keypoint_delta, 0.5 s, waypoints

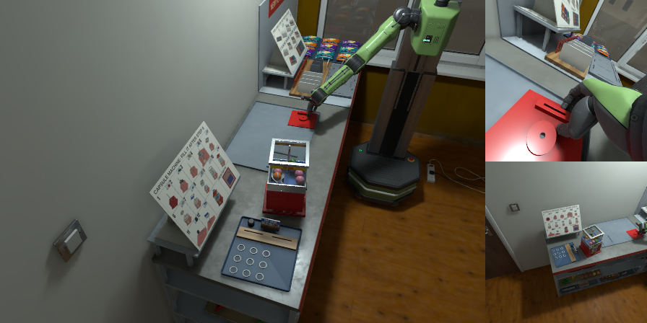R 371 1183 1723, -17 98 6, 28 -1 96, 30, tips 15 24 124, 24 69 125, 6 69 125, -10 40 66. Base. Camera 1210, -1 67 74, 100 2 0

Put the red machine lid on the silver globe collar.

R499500499505501514498500490t500506500i500496499m500491500r500500500 B499500499
